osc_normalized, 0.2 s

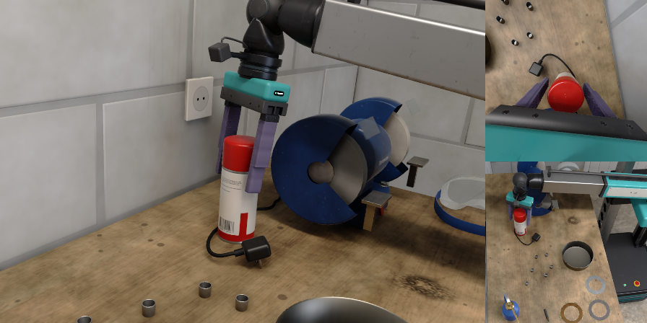R 76 -807 113, 13 -5 -99, -42 -91 0, 88. Camera 703 -410 376, -81 -50 -31, -55 83 7

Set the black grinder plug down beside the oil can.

[-0.011, 0.006, 0.068, 0.000, 0.000, 0.000, -0.37]
